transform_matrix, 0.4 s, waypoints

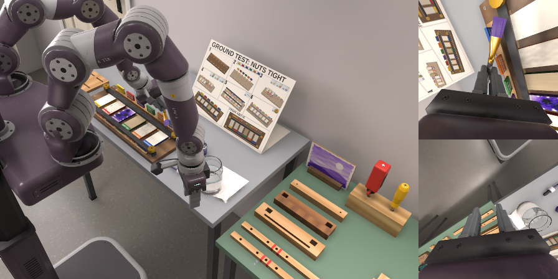R 244 -411 1002, 0 0 -100, 42 91 0, 36. L 521 45 919, 48 -15 -87, -70 53 -48, 11. Base. Camera -209 -896 1828, 54 50 -68, 70 -72 2
right matrix: -0.906 0.424 0.002 0.244 0.424 0.906 0.000 -0.411 -0.002 0.001 -1.000 1.002; gripper: 0.036
left matrix: -0.530 -0.700 0.477 0.521 -0.835 0.530 -0.150 0.045 -0.148 -0.478 -0.866 0.919; gripper: 0.011
base: 0.000 0.000 0.000

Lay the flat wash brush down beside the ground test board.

right matrix: -0.906 0.424 0.002 0.244 0.424 0.906 0.001 -0.411 -0.002 0.001 -1.000 1.002
left matrix: -0.137 -0.986 0.095 0.562 -0.990 0.134 -0.034 0.021 0.021 -0.099 -0.995 0.886; gripper: 0.000
